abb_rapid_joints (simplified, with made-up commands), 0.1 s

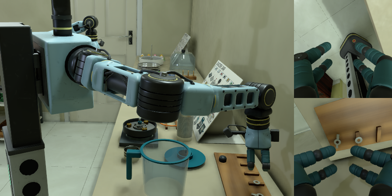R joints 75 86 -81 90 -97 79 143, 441 -535 85, 9 -9 -99, 75 66 1, 21, tips 19 -18 109, 19 19 109, -19 18 109, -19 -18 109. L joints 121 106 -98 134 -80 112 -32, 289 391 216, 0 0 -100, 47 -88 0, 42, tips 18 29 131, 19 -29 131, -19 -29 131, -19 29 131. Torso joints 678. Base. Camera -199 -992 521, 48 82 -31, 87 -50 2
T_ROB_R: MoveAbsJ [74.5,86.0,-80.9,90.2,-96.9,78.8,143.4], v10, fine, tool0;
T_ROB_R: g_MoveTo 21.0;
T_ROB_R: Set_thumb [18.5,-18.3,109.2];
T_ROB_R: Set_index [18.6,18.9,108.8];
T_ROB_R: Set_middle [-18.6,18.2,108.7];
T_ROB_R: Set_ring [-18.6,-18.3,108.9];
T_ROB_L: MoveAbsJ [121.5,106.2,-97.8,133.6,-80.2,111.8,-31.8], v10, fine, tool0;
T_ROB_L: g_MoveTo 41.9;
T_ROB_L: Set_thumb [18.4,29.1,131.1];
T_ROB_L: Set_index [18.6,-29.0,131.3];
T_ROB_L: Set_middle [-18.6,-29.4,130.9];
T_ROB_L: Set_ring [-18.6,29.0,131.3];
Set_torso [678.1];
Set_base [0.0,0.0,0.0];

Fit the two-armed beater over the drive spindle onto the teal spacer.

T_ROB_R: MoveAbsJ [71.9,82.4,-81.9,80.4,-98.1,74.7,145.9], v400, fine, tool0;
T_ROB_R: g_MoveTo 20.8;
T_ROB_R: Set_thumb [18.5,-18.1,108.3];
T_ROB_R: Set_index [18.6,19.0,108.8];
T_ROB_R: Set_middle [-18.6,18.3,108.6];
T_ROB_R: Set_ring [-18.6,-18.3,108.8];
T_ROB_L: g_MoveTo 42.5;
T_ROB_L: Set_thumb [18.4,29.1,131.2];
T_ROB_L: Set_index [18.6,-29.2,131.5];
T_ROB_L: Set_middle [-18.6,-30.0,131.3];
Set_base [0.1,-0.1,0.0];
